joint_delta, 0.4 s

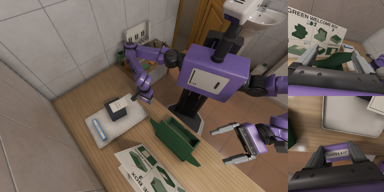R joints 65 88 125 137 58 123 12, 336 -301 115, -6 2 -100, -9 -100 -1, 68. L joints 169 48 28 121 -7 -15 168, 521 98 350, 60 -71 -36, -61 -70 37, 94. Torso joints 659. Base. Camera 740 -88 844, -49 -27 -83, -46 89 -2

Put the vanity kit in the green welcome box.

R538349464500436548411493 L500501500500500500500500 B500500500
